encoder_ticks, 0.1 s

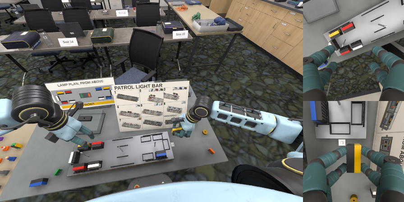R joints 32 67 -60 125 69 -70 52, 344 -190 957, -1 26 -96, 100 1 0, 20, tips 19 -18 130, 19 19 130, -19 19 130, -19 -18 130. L joints 84 77 -85 142 -92 93 -51, 316 241 1105, 0 4 -100, -44 -90 -3, 66, tips 19 41 131, 19 -41 131, -19 -41 131, -19 41 131. Torso joints 842. Base. Camera 127 -11 1534, 60 -9 -79, -15 -99 0
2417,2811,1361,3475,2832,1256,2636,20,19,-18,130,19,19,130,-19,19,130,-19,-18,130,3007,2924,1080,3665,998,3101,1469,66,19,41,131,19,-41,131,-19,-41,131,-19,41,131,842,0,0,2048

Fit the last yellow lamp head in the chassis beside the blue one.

2431,2624,1309,3414,2709,1202,2735,5,19,-6,126,19,1,124,-19,3,124,-19,-3,124,2925,3121,1021,3687,882,3012,1124,66,19,41,131,19,-42,131,-19,-42,131,-19,41,131,842,0,0,2048
